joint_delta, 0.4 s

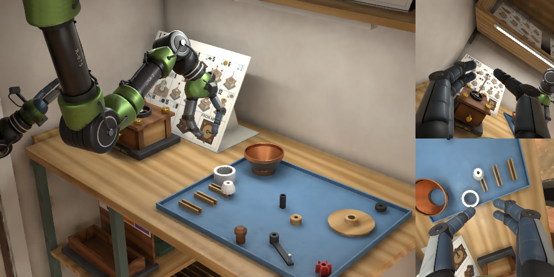R joints -14 5 105 -29 -83 -160, 514 -198 160, -13 -26 -96, -96 28 6, 31, tips 0 -25 145, 12 23 147, -12 23 146. L joints -3 -40 97 152 -75 -55, 334 182 247, 92 12 37, -6 -89 45, 30, tips 0 24 145, 12 -23 146, -12 -23 146. Torso joints 783. Base. Camera -571 -1283 880, 64 63 -44, 70 -72 -3

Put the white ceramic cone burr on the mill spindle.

R622430457536674443515t500493500i500508499m500509500 L501500500500500501499t500500500i500500500m500500500 B500500500
